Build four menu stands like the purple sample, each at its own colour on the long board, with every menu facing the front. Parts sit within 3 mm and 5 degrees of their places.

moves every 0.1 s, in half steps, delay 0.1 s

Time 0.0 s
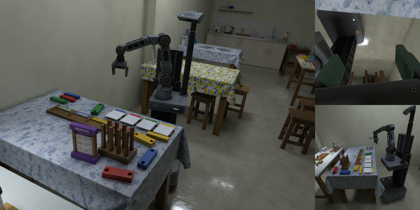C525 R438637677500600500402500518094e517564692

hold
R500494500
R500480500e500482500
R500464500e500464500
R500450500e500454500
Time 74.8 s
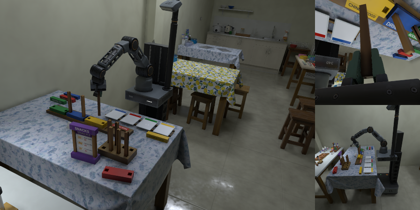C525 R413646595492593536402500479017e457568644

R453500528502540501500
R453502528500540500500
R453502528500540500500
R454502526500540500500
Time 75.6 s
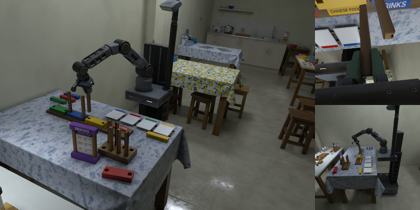C525 R394646606513593535406500535017e443575646

R492500503500508500500
hold
hold
R500500500
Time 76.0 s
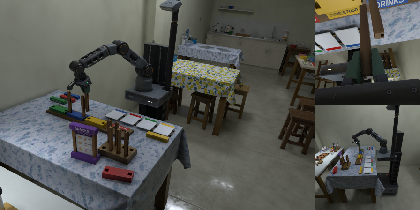C525 R392646607516593534410500543017e441576647

R501502498
R507516490
R514530482
R516536477500498500500
R514532478
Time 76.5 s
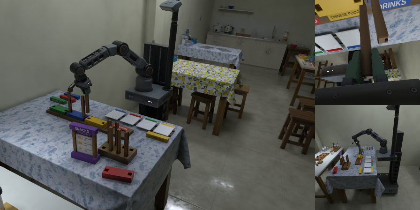C525 R393650605516593534410500543017e441578646

R510524487
R504520495
R501520498
R500522500
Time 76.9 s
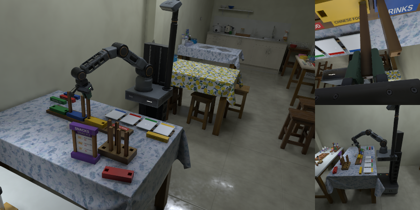C525 R395655602516593534409500542017e441580643

R500522500
R499524502
R500526500
R500524500
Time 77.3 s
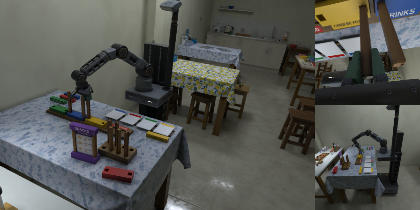C525 R395660602516593534409500542017e440582642

R500514500
hold
hold
R500502500500500500511
hold
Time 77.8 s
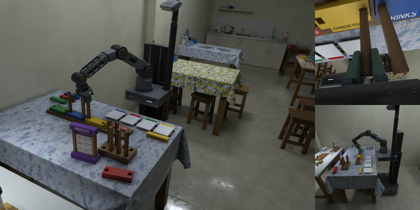C525 R395663602516593534409500542017e439583642

hold
hold
hold
hold
hold
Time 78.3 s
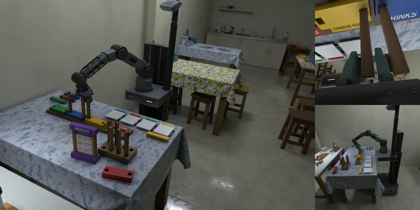C525 R395663602516593534409500542028e439583642

hold
R500482500
R500464500
R500444500
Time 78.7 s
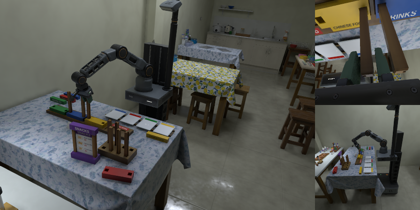C525 R395661602516593534409500542028e440583642

R500434500500500500506
R501440498500492500500
R502456494500484500500
R510470487500474500500
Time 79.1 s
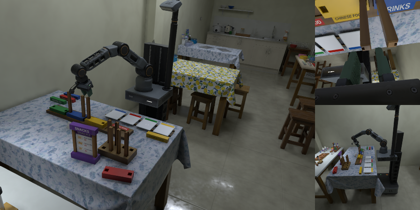C525 R395648602514593534407500537034e442578644

R516474478500466500500
R522482474502460501500
R523488471500460500500
R524494469500460500500
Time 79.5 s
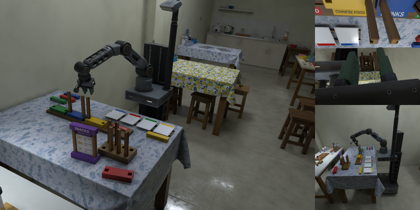C525 R399644597505593537401500514034e446576643

R525498467500460500500
R525500467500460500500
R525500467500460500500
R525502467500460500500
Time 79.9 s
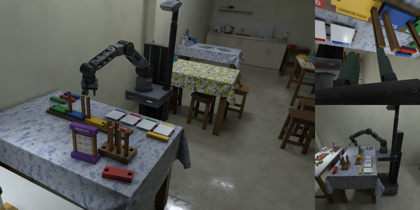C525 R404644590493593537402500482034e452575640

R525504467500460500500
R525504467500460500500
R526504465500460500500
R524504464500460500500
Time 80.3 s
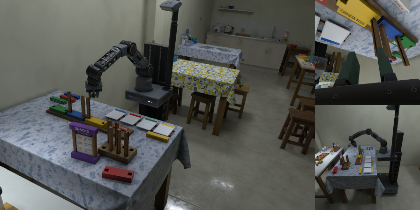C525 R409644584484593534410500457034e455574638

R524504464500460500500
R525504467500460500500
R527504466501460498500
R526504465500462500500
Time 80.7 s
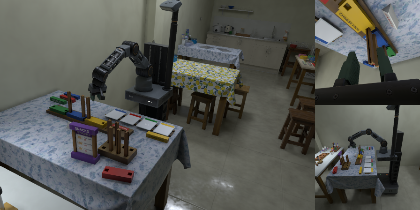C525 R414645576475593528426500433034e459574636

R526506465500460500500
R526504465500460500500
R525504467500462500500
R515502480498476499500
